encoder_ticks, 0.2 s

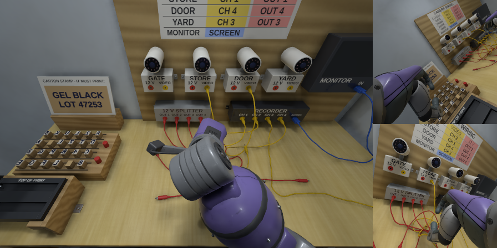R joints 52 6 -46 133 -29 -113 60, 466 -40 178, 38 7 -92, 84 -45 31, 12, tips 17 28 107, 17 67 108, 6 43 74, -10 40 66. L joints 10 44 59 113 90 -82 -32, 379 459 222, 35 -14 -93, -86 34 -38, 13, tips 17 -27 106, 17 -67 108, 6 -43 74, -10 -40 66. Torso joints 409. Base. Head 0 43. Camera 178 1 515, 74 0 -68, 0 -100 0
2642,2122,1520,3563,1714,767,2726,12,17,28,107,17,67,108,6,43,74,-10,40,66,2162,2553,2718,3339,3067,1116,1686,13,17,-27,106,17,-67,108,6,-43,74,-10,-40,66,409,0,0,2048,2047,2532

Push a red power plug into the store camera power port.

2643,2166,1596,3564,1919,852,2671,13,17,28,107,17,67,108,6,43,74,-10,40,65,2163,2554,2719,3338,3069,1115,1687,12,17,-27,106,17,-67,108,6,-43,74,-10,-40,66,408,0,0,2048,2047,2532
